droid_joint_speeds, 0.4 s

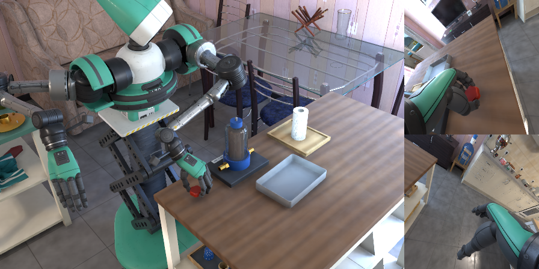R joints 79 120 -65 131 -96 58 -147, 370 -449 211, 0 1 -100, 97 -25 0, 96, tips 15 -12 123, 21 106 124, 4 106 125, -13 107 122, -28 104 102. L joints 100 -2 -109 93 59 -90 124, 449 -97 41, 0 1 -100, -92 -40 0, 35, tips 15 -23 124, 22 -72 125, 4 -75 125, -13 -68 121, -28 -69 110. Torso joints 229. Base. Camera 1259 -702 968, -64 52 -57, 65 76 -5

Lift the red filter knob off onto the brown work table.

[0.00, 0.00, 0.00, 0.00, 0.00, 0.00, 0.00, 0.00, 0.000, 0.000, 0.000, 0.000, 0.000, 0.000, 0.000, 0.000, 0.000, 0.000, 0.000, 0.000, 0.000, 0.000, 0.000, -0.17, 0.01, 0.03, -0.05, -0.17, -0.01, -0.03, 0.79, -0.001, 0.006, 0.003, 0.000, -0.006, 0.002, -0.001, -0.003, 0.001, 0.000, 0.000, 0.000, 0.000, 0.000, 0.000, -0.001, 0.000, 0.000, 0.000]
